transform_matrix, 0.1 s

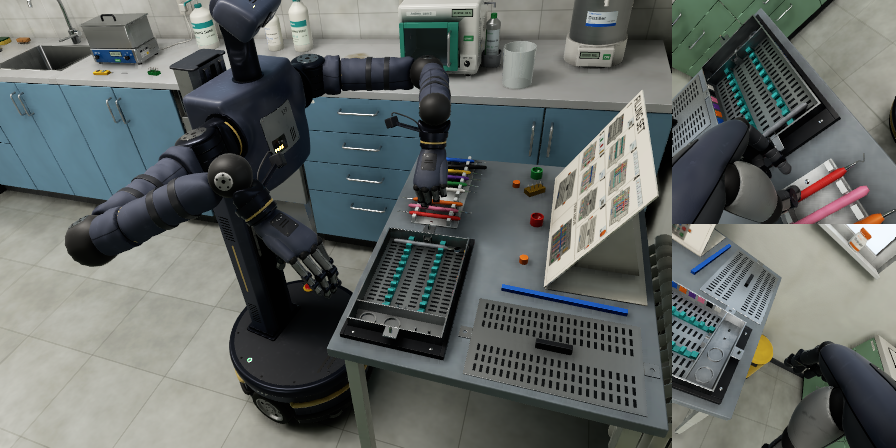R 460 -401 1082, 0 0 -100, 100 0 0, 96, tips 15 -12 123, 21 106 124, 4 106 125, -13 107 122, -28 104 102. L 506 36 961, -2 27 -96, -17 95 27, 6, tips 15 -32 124, 15 -62 126, 7 -44 71, -10 -41 64, -21 -39 59. Base. Camera 913 -904 1707, -47 64 -61, 85 51 -13
right matrix: 0.000 1.000 -0.001 0.460 1.000 0.000 0.000 -0.401 0.000 -0.001 -1.000 1.082; gripper: 0.096; thumb: 0.015 -0.012 0.123; index: 0.021 0.106 0.124; middle: 0.004 0.106 0.125; ring: -0.013 0.107 0.122; little: -0.028 0.104 0.102
left matrix: -0.986 -0.168 -0.020 0.506 -0.167 0.949 0.269 0.036 -0.027 0.268 -0.963 0.961; gripper: 0.006; thumb: 0.015 -0.032 0.124; index: 0.015 -0.062 0.126; middle: 0.007 -0.044 0.071; ring: -0.010 -0.041 0.064; little: -0.021 -0.039 0.059
base: 0.000 0.000 0.000

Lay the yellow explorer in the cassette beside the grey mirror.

left matrix: -0.986 -0.168 -0.024 0.497 -0.169 0.962 0.213 0.091 -0.012 0.214 -0.977 0.962; thumb: 0.015 -0.032 0.125; middle: 0.007 -0.044 0.072; ring: -0.010 -0.041 0.065; little: -0.021 -0.039 0.060
